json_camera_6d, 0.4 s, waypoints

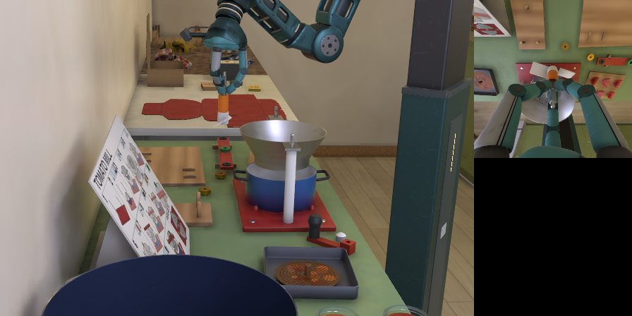R -30 -166 1577, -3 96 29, 44 -25 86, 6, tips 0 -12 152, 10 6 152, -10 6 152. Base. Camera 1356, 2 -96 -30
{"arm": {"position": [-0.030, -0.166, 1.577], "rotation": [-0.899, -0.157, 0.409, 0.437, -0.248, 0.864], "gripper": 0.006, "thumb": [0.000, -0.012, 0.152], "index": [0.010, 0.006, 0.152], "middle": [-0.010, 0.006, 0.152]}, "base": [0.000, 0.000, 0.000]}

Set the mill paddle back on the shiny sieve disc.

{"arm": {"position": [0.088, -0.170, 1.562], "rotation": [-0.981, -0.079, 0.177, 0.193, -0.281, 0.940], "gripper": 0.000, "thumb": [0.000, 0.001, 0.145], "index": [-0.006, -0.004, 0.142], "middle": [0.005, -0.003, 0.143]}, "base": [0.000, 0.000, 0.000]}
